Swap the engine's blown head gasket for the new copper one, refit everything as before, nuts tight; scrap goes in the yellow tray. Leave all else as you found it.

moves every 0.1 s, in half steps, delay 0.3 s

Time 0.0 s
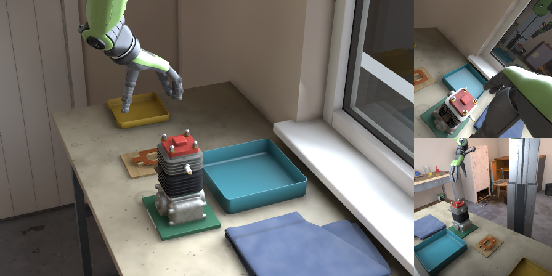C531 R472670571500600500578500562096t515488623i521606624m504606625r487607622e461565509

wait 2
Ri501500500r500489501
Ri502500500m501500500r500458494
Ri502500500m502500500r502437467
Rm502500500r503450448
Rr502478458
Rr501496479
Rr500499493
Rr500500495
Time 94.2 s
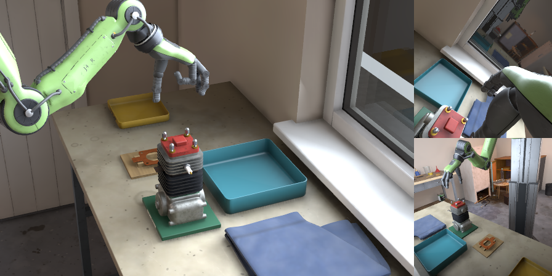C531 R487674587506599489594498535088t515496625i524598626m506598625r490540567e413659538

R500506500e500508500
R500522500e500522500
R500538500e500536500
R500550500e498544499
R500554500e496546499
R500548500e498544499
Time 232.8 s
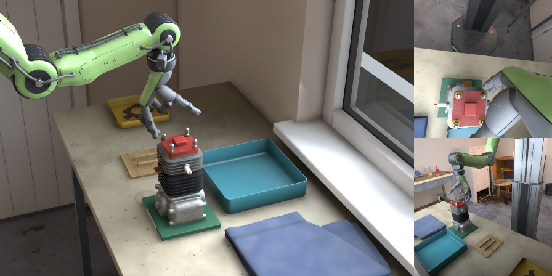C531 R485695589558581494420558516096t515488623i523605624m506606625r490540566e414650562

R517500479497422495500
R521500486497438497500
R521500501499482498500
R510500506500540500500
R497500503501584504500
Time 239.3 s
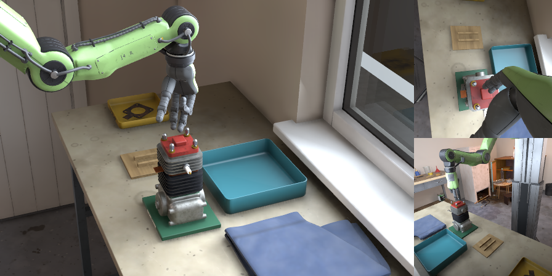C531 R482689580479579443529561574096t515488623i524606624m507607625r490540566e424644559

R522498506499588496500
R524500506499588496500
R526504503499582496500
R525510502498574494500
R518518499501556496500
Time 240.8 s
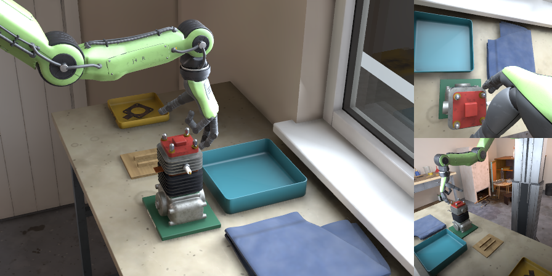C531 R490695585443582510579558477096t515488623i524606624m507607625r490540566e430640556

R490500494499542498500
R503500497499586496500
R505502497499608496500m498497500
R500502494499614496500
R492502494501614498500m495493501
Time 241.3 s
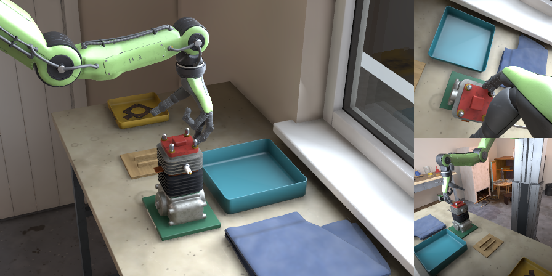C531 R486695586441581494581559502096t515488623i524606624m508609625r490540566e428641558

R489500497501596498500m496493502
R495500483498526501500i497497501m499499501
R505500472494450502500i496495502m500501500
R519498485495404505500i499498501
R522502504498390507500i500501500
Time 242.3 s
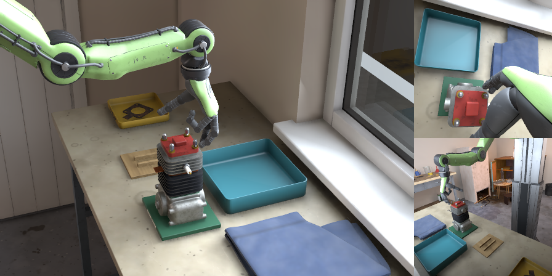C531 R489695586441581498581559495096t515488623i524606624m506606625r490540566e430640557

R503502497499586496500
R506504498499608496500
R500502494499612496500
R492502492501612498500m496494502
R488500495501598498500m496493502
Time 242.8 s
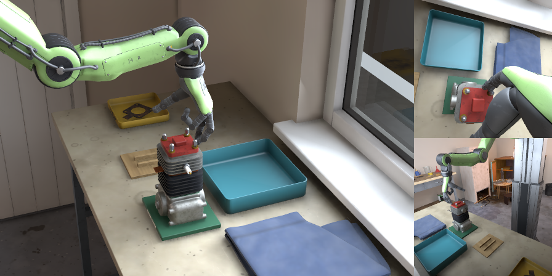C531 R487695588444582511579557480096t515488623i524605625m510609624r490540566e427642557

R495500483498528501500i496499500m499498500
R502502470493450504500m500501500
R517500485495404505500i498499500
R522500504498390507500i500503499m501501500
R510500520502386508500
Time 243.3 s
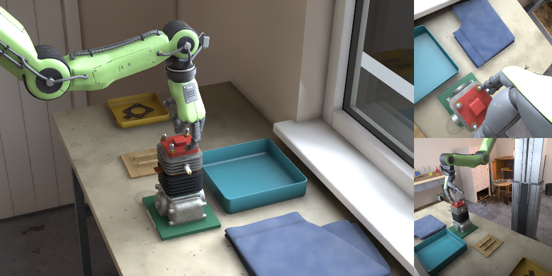C531 R487695586461583540556555438096t515488623i524604625m505605625r490540566e423647554

R490500523502394508500
R476498513503432503500
R477498498502482499500
R490500492499540498500
R503500497499586496500
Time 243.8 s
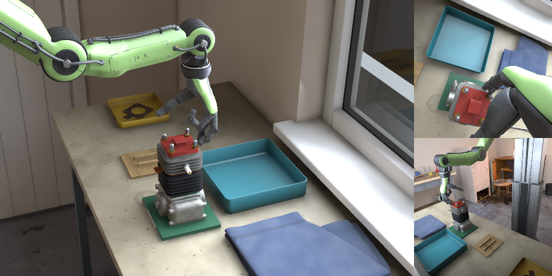C531 R488695587441580490580560508096t515488623i523604625m506606625r490540566e430639558

R506502498499608496500
R500502494499614496500m496496501
R492502492501614498500
R488502495501598498500m496492502
R493502483498526501500m499499500
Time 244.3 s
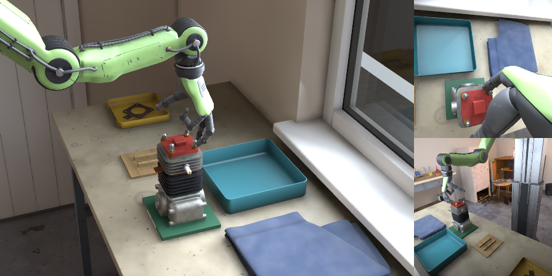C531 R488695588447582522574557465096t515488623i523604625m510612624r490540566e427643557

R503502472493450504500i496497501m500501500
R519498485495406505500
R522500504498390507500m501501500
R507500519502386508500
R490500523502394508500i501503499
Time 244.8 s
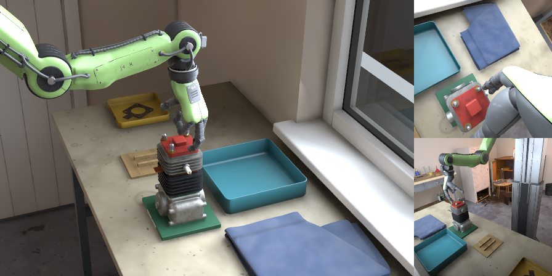C531 R488695584454583531565555448096t515488623i523604625m506606626r490540566e424646553

R478498512503432503500
R479498499502480499500
R490500492499540498500
R503500497499586496500
R506502498499608496500
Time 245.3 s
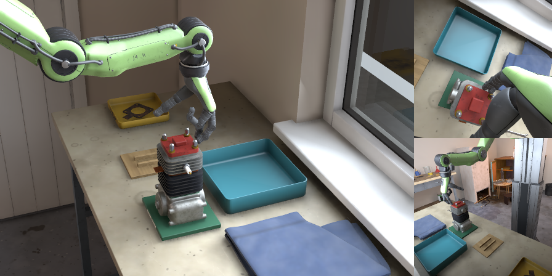C531 R487695586442580487580559511096t515488623i524604625m506606626r490540566e430639559

R498502494499614496500m496496501
R490502494501614498500m496494501
R489500497501598498500m496493501
R495502483498526501500m499499500
R502502470493450504500i495496502m500501500
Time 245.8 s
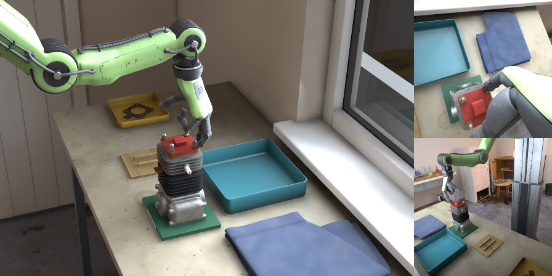C531 R488695588450582527570557457096t515488623i524605625m508611624r490540566e426644556

R516498483495404505500i498498501
R521500503498390507500i499500500m501501500
R510500520502386508500i500501500
R490500525502394508500
R478498512503432503500
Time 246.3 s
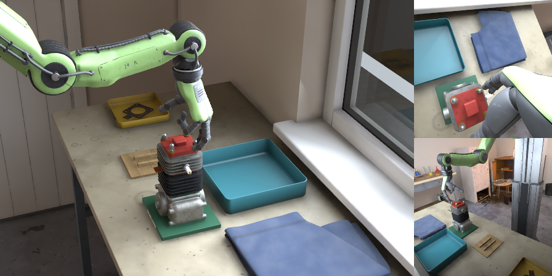C531 R489695584448583521574556463096t515488623i523605625m506606625r490540566e426644554

R477498498502482499500
R490500492499542498500
R503502497499586496500
R506502498499608496500
R500502494499612496500m496496501
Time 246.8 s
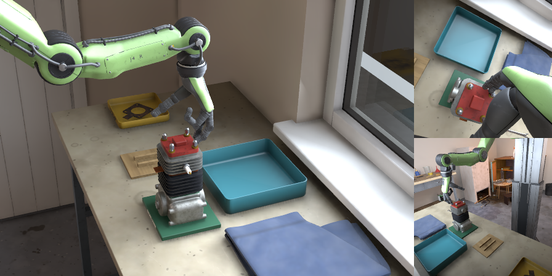C531 R486695586442581490580559508096t515488623i523606624m507608625r490540566e428641558

R492502494501612498500
R489500497501598498500m496493502
R495500483498528501500m499499500
R505500474494450502500i497495502m500501500
R519500485495404505500i499498501
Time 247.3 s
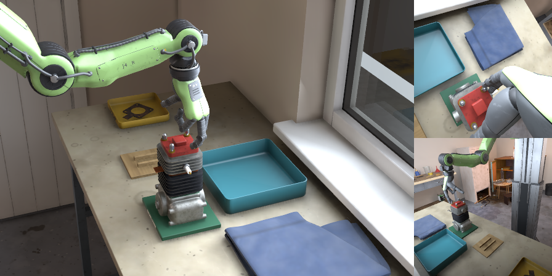C531 R488695588457583537561556444096t515488623i526608623m507607625r490540566e424645555

R523502502498396507500i500499500
R517500508499432504500i501501500
R505498503501474502500
R498498499500496500500
R498498499
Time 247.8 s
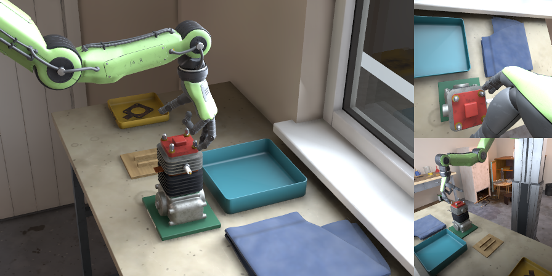C531 R490695585444582513578557474096t515488623i523603625m506606626r490540566e428642555

R498500501500494500500
R493502512501454504500
R485500523503418505500
R479500516503436503500
R479500499500482500500
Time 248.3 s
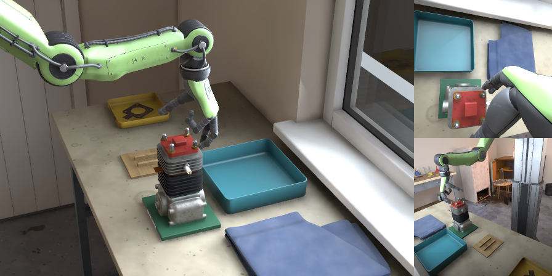C531 R490695584443581507580558482096t515488623i524605625m506606626r490540566e430640556

R490500494499542498500
R503500497499586496500
R505502497499608496500
R500502492499614496500m496496501
R492502492501614498500
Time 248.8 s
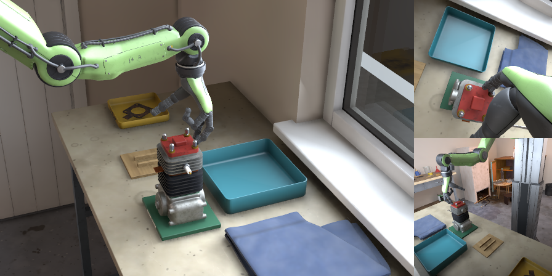C531 R486695587442581499581558495096t515488623i524605625m509609625r490540566e428641558

R489500497501598498500m497492501
R495500483498528501500m499499500
R502502470493450504500i495496502m500501500
R519498485495404505500m501502500
R522500504498390507500i499500500
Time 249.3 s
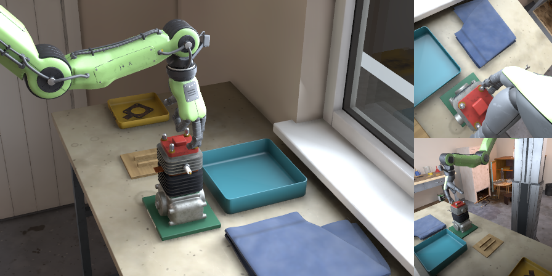C531 R488695589465583544552556436096t515488623i528609623m506605626r490540566e423646555

R508500521502386508500i500501500
R488500524502392508500
R478498512503432503500
R479498497502482499500
R490502492499542498500
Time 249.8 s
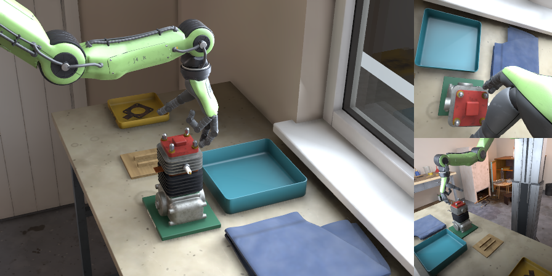C531 R489695586441581498581559495096t515488623i523605624m506606626r490540566e430640557

R503502497499586496500
R506502498499608496500
R500502494499614496500m496496501
R492502492501614498500
R489500497501598498500m496493501
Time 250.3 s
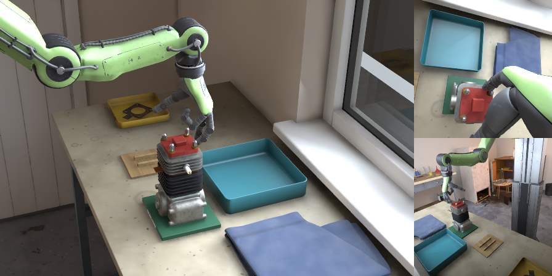C531 R487695588443582510579557480096t515488623i523604625m510610625r490540566e427642557

R493502483498526501500m499499500
R502502470493450504500i496497501m500501500
R517500485495404505500
R522500504498390507500m501501500
R508500521500386508500i501503499
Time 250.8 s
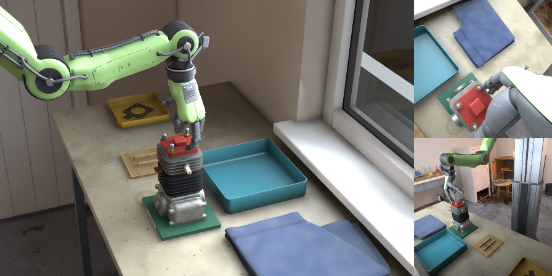C531 R487695586461583540556555438096t515488623i524605625m505605625r490540566e423647554

R490498523502392508500
R476500513503432503500
R479498499502482499500
R490500494499542498500
R503500497499586496500
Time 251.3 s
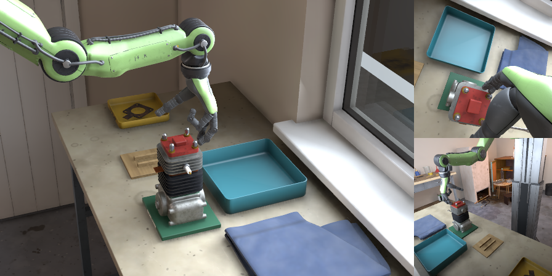C531 R488695586441580489580560508096t515488623i524605625m506606625r490540566e430639558

R506502498499608496500
R500502494499612496500m496496501
R492502492501612498500
R488502495501598498500m495492502
R493502483498528501500m499498500
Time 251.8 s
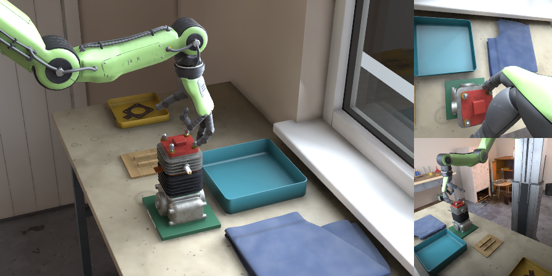C531 R488695589447582522574557465096t515488623i524605624m510612624r490540566e427643557

R503502472493450504500i496497501m500501500
R519498487495404505500
R522500504498390507500
R507500519502386508500
R490500523502392508500i501503499
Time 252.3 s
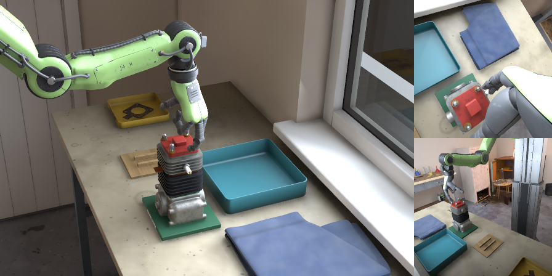C531 R488695584454583532565555448096t515488623i523604625m506606626r490540566e424646553

R478500512503432503500
R479498499502482499500
R490500492499540498500
R503500497499586496500
R505502497499608496500
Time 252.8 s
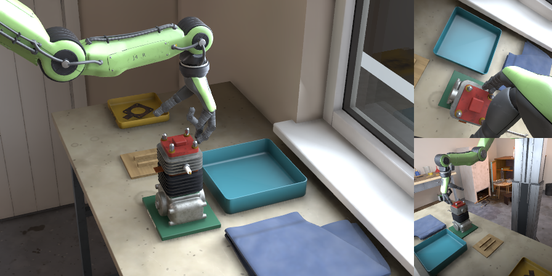C531 R487695586442580487580560511096t515488623i524605625m506606626r490540566e430639559

R500502494499612496500m496496501
R492502494501614498500m496493501
R489500497501598498500m497493501
R493502483498526501500i496499500m500499500
R503504472493450504500i495497501m500501500
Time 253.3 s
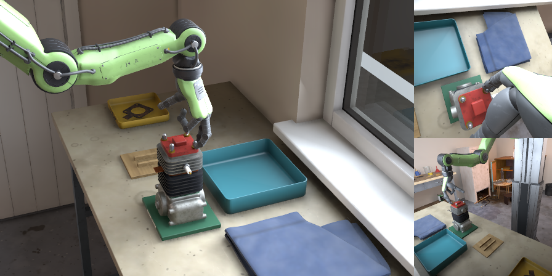C531 R488695588453583532566556451096t515488623i526606624m507608625r490540566e426644556

R519500485495404505500i499500500m501502500
R522500504498390507500
R508500521502386508500
R490498523503394505500
R478498512503432503500
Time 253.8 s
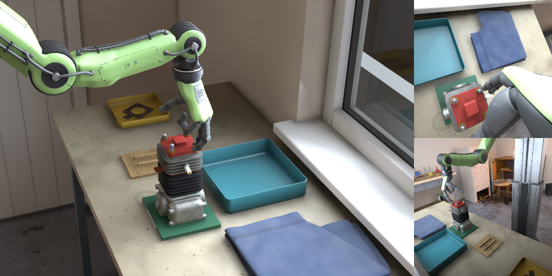C531 R489695584448583521574556462096t515488623i523604625m506606626r490540566e426644554

R479498499500480500500
R490500494499540498500
R501502498499586496500
R505502497499608496500
R500502494499614496500m496496501
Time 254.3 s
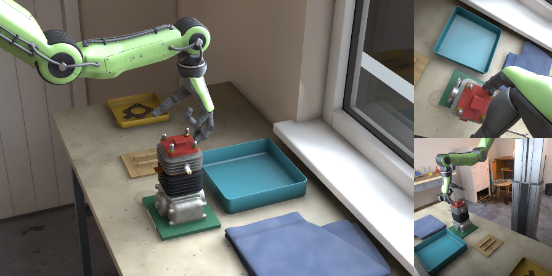C531 R486695586442581490580559508096t515488623i523605625m507607625r490540566e429641558

R492502492501614498500
R489500497501598498500m496493501
R493502483498526501500m499499500
R505504474495450503500m500501500
R521500486495404505500
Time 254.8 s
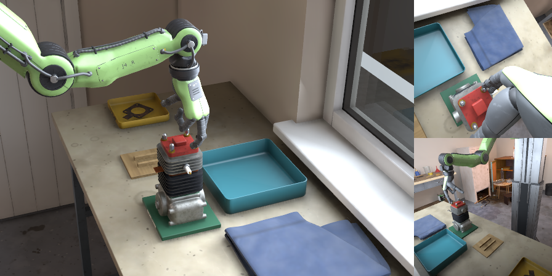C531 R488694588458583537561556444096t515488623i526607624m506607625r490540566e424645555

R523500502498398507500m501501500
R514500507499432504500
R503498503
R498498501500496500500
hold
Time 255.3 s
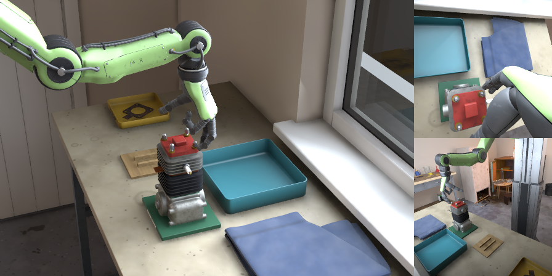C531 R490695584444582513578557474096t515488623i523605624m506606625r490540566e428642555

hold
hold
hold
hold
R501500502
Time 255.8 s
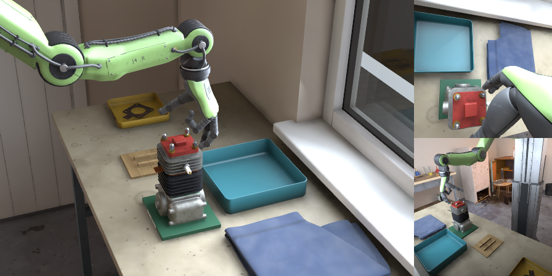C531 R490695585443582510579557478096t515488623i523605624m506606625r490540566e430640556

hold
hold
hold
hold
R491500513501454504500
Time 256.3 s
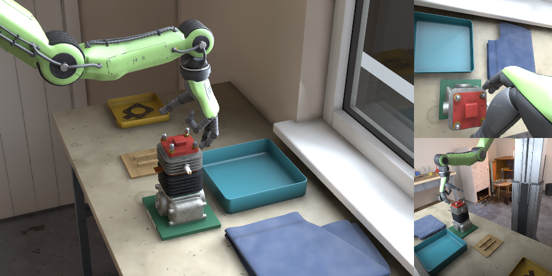C531 R490695585443582510579557477096t515488623i523605624m506606625r490540566e430640556

R483500521503414505500
R479500514503432503500
R480500501501482502500
R491500496499542498500
R501500498499586496500
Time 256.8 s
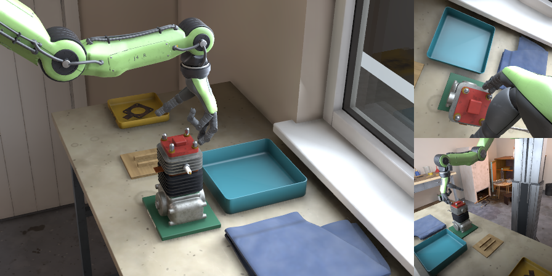C531 R488695587442580490580559508096t515488623i523605624m506606625r490540566e430639558

R503502497499606496500
R501502496499612496500m497497501
R494504491501614498500m496495501
R491502496501598498500m497496501
R495502483498526501500m499499500
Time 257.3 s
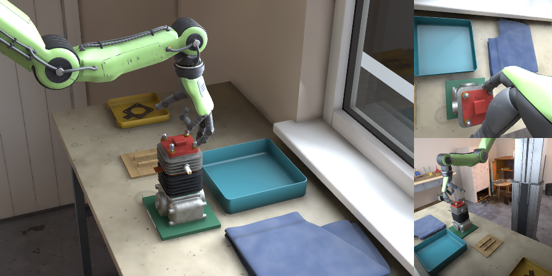C531 R488695589447582522574557465096t515488623i523605624m510611624r490540566e427643557

R502504470493448504500
R517500487495404505500m500501500
R520500507498390509500
R508500521500386508500
R490500523503392505500
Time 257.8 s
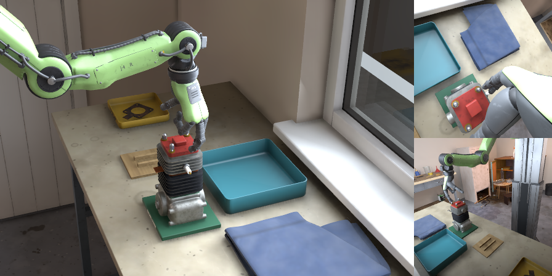C531 R488695584455583531566555449096t515488623i523605624m506606625r490540566e424646553

R476500513503432503500
R477500498501482502500
R490500492499542498500
R504500499499586496500
R506502498499608496500m498498500
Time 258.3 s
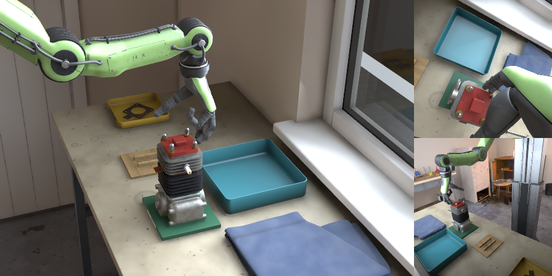C531 R487695587442580488580559511096t515488623i523605624m506607625r490540566e430639559

R502502491499614496500
R496502486499614496500m495498500
R492500479499600498500m492497501
R493502458494530502500m489497501
R497502441489454507500i497500500m485496501
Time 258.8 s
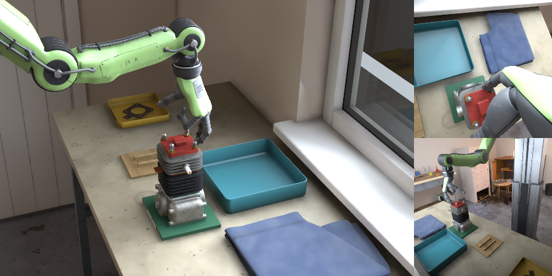C531 R488695592454582533567557452096t515488623i525605625m515608625r490540566e425644557

R504500447488412509500i498501499m483498500
R510498462490406511500m482501500
R512496484498436507500i499501499m493499500
R508500498m502501500
R503502503m505502500
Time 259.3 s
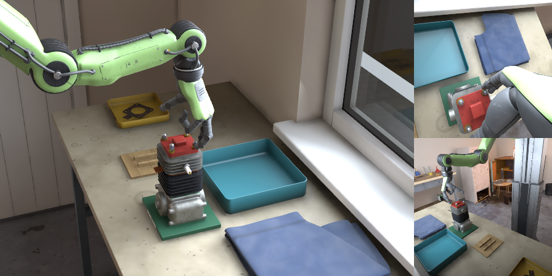C531 R489695586448583522574556463096t515488623i525604625m504605625r490540566e426644555

R501500504500500500500m505501500
R499498498m503501500
hold
hold
R500500500
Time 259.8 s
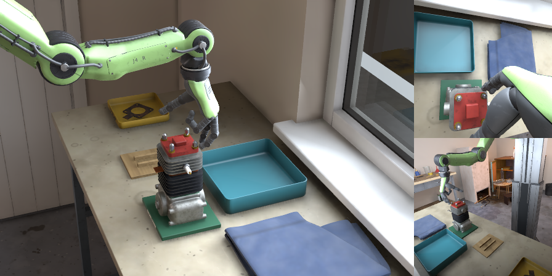C531 R490695585443582510579557478096t515488623i524601626m505606625r490540566e430640556

R500490500500494500500
R497474497499480502500
R495468497499458502500
R493476504501438504500
R491486513502422506500
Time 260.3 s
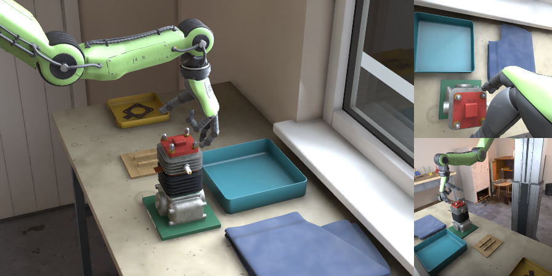C531 R490694585443582508580557480096t515488623i524601626m506606625r490540566e430640556

R491494519503414505500
R493498520503410505500
R494500518503408503500
R498498517505408503500
R500500516505410503500
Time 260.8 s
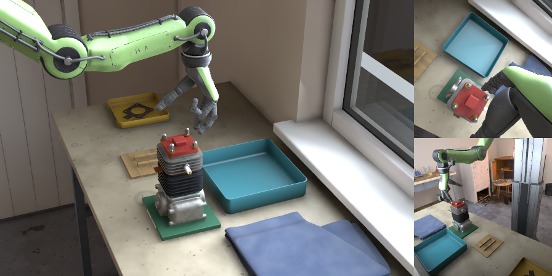C531 R488689585445580477576560526096t515488623i524601626m506606625r490540566e431638559

R505504517504418501500
R505514517502430501500
R503524512502452501500
R501528504500478500500
R501524502500494500500
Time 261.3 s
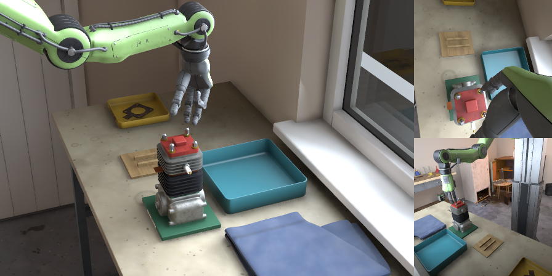C531 R490690589480580444526559576096t515488623i524601626m506606625r490540566e431635565

R500512500
hold
hold
R487500491502454499500
R476500481504418499500
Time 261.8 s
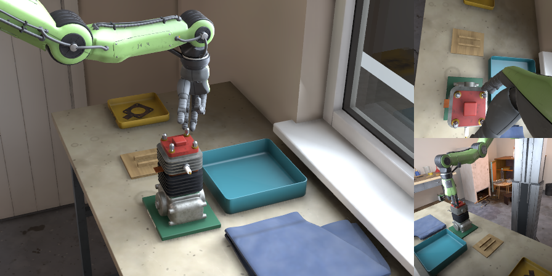C531 R491695590488580442514559579096t515488623i524601626m506606625r490540566e432633566

R484500477501436498500
R499498482499484498500
R506500492498542501500
R505502503497588503500
R503500505496608501500
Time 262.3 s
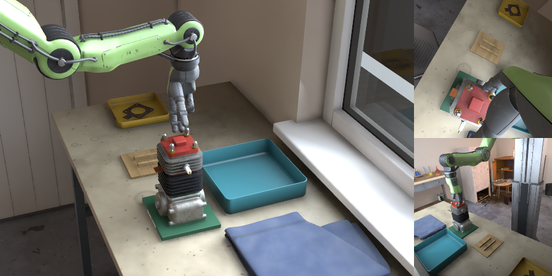C531 R489695586513581443483558579096t515488623i524601626m506606625r490540566e426640564

R504500499498614499500m497498501
R501502489497616497500
R501502487497602497500m497495501
R519500493498528499500i497504499
R538500496500446500500i495505499m499500500
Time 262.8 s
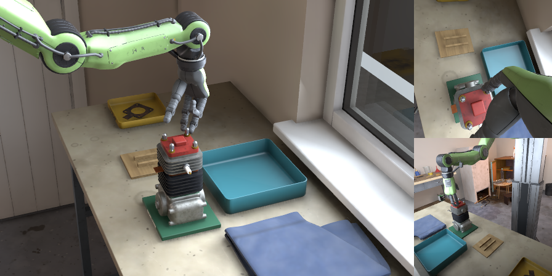C531 R486694588466580450545560566096t515488623i526602625m507609625r490540566e430637564

R530502502502398501500i495504499m501501500
R503504510504384501500i497501499
R480500503506384498500i499499500
R472498487504394499500
R484498477500434500500
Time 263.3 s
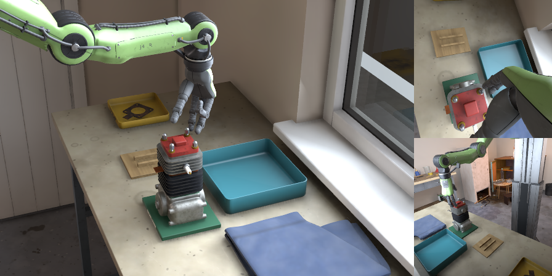C531 R491695588471580447538560570096t515488623i525607624m506606625r490540566e433633565

R503500479498484501500
R512502491498544501500
R505502503498588501500
R502500506498608499500
R504500501498614499500
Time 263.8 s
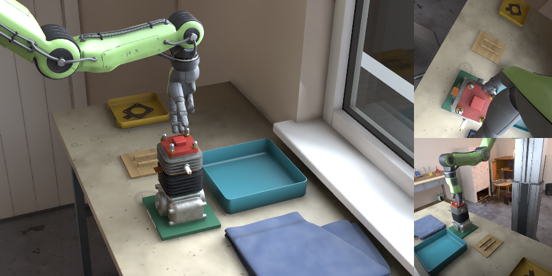C531 R489695586509581442486559580096t515488623i523602626m507607625r490540566e427640564

R506500492495616497500
R504502484498602499500m495495501
R520502490498528499500i498504499
R536500495500446500500i496503499m500499500
R526500503502400501500i495502499m501501500
